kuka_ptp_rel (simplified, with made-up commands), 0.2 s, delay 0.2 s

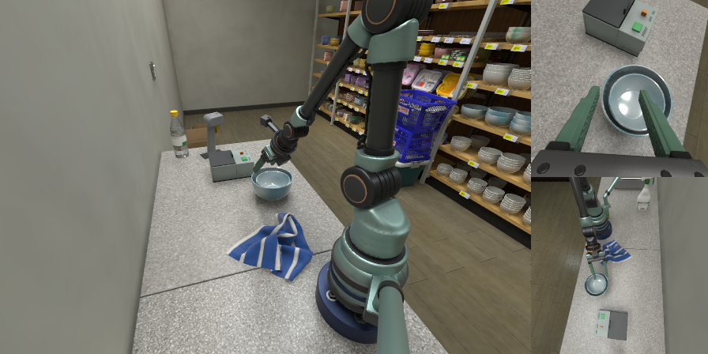R joints 32 1 143 -6 172, 355 -225 148, 56 -36 -75, -44 -89 10, 55. Camera 23 381 529, 41 -75 -52, -88 -48 0

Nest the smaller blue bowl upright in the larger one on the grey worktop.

PTP_REL {A1 -0.01, A2 -0.44, A3 0.05, A4 0.39, A5 0.01}
GRIP(80.0)
